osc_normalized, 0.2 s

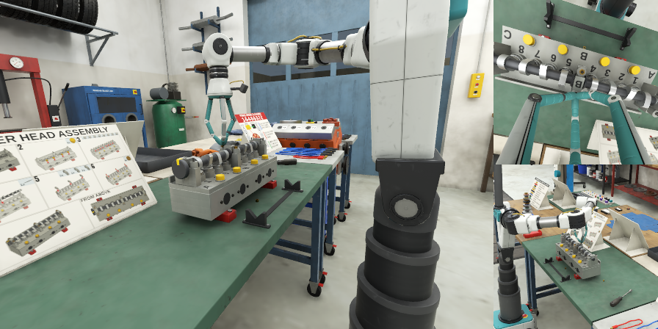R 526 -121 973, 0 0 -100, 20 98 0, 0, tips 0 -5 197, 4 4 197, -6 2 198. Base. Camera 21 511 1083, 53 -82 -23, -84 -54 -4

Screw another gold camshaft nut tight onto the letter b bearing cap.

[-0.001, -0.003, 0.001, 0.000, 0.000, 0.000, 1.00, 0.000, -0.075, 0.023, 0.075, 0.044, 0.032, -0.081, 0.053, 0.035, 0.000, 0.000, 0.000]
